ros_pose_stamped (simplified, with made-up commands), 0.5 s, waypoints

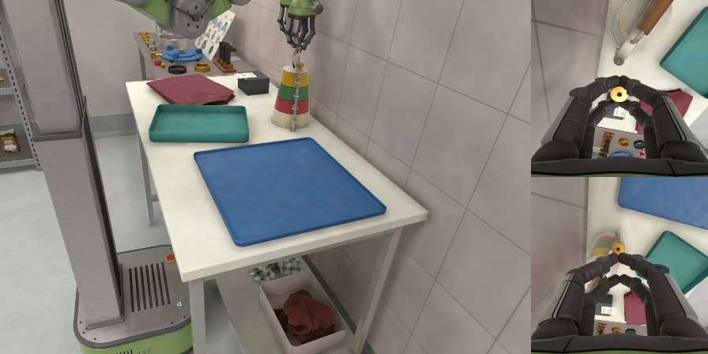R 626 71 312, 0 0 -100, -96 -28 0, 0, tips 18 -8 146, 18 5 146, -18 6 146, -18 -6 146. L 674 263 313, 0 0 -100, -96 -29 0, 0, tips 19 5 146, 18 -6 147, -18 -5 146, -18 6 146. Base. Camera 73 -1109 602, 31 79 -53, 94 -33 6
right_pose: {position: {x: 0.6260, y: 0.0708, z: 0.3118}, orientation: {x: 0.801, y: -0.598, z: 0.000, w: 0.001}}
right_gripper: {position: 0.0000}
right_thumb: {thumb_x: 0.0184, thumb_y: -0.0079, thumb_z: 0.1462}
right_index: {index_x: 0.0184, index_y: 0.0050, index_z: 0.1463}
right_middle: {middle_x: -0.0184, middle_y: 0.0063, middle_z: 0.1462}
right_ring: {ring_x: -0.0184, ring_y: -0.0063, ring_z: 0.1462}
left_pose: {position: {x: 0.6743, y: 0.2633, z: 0.3126}, orientation: {x: -0.802, y: 0.597, z: -0.001, w: 0.001}}
left_gripper: {position: 0.0000}
left_thumb: {thumb_x: 0.0187, thumb_y: 0.0047, thumb_z: 0.1462}
left_index: {index_x: 0.0184, index_y: -0.0059, index_z: 0.1467}
left_middle: {middle_x: -0.0184, middle_y: -0.0052, middle_z: 0.1458}
left_ring: {ring_x: -0.0184, ring_y: 0.0056, ring_z: 0.1459}
base: {forward: 0.0000, left: 0.0000, turn_left: 0.000}

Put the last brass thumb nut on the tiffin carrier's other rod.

right_pose: {position: {x: 0.6261, y: 0.0709, z: 0.3117}, orientation: {x: 0.801, y: -0.598, z: 0.000, w: 0.001}}
right_thumb: {thumb_x: 0.0184, thumb_y: -0.0051, thumb_z: 0.1451}
right_index: {index_x: 0.0184, index_y: 0.0005, index_z: 0.1443}
right_middle: {middle_x: -0.0184, middle_y: 0.0022, middle_z: 0.1444}
right_ring: {ring_x: -0.0184, ring_y: -0.0022, ring_z: 0.1443}
left_pose: {position: {x: 0.6844, y: 0.2346, z: 0.2831}, orientation: {x: -0.804, y: 0.595, z: 0.000, w: 0.000}}
left_thumb: {thumb_x: 0.0184, thumb_y: -0.0092, thumb_z: 0.1392}
left_index: {index_x: 0.0184, index_y: 0.0154, index_z: 0.1357}
left_middle: {middle_x: -0.0184, middle_y: 0.0135, middle_z: 0.1359}
left_ring: {ring_x: -0.0184, ring_y: -0.0136, ring_z: 0.1360}
base: {forward: 0.0000, left: 0.0001, turn_left: 0.000}
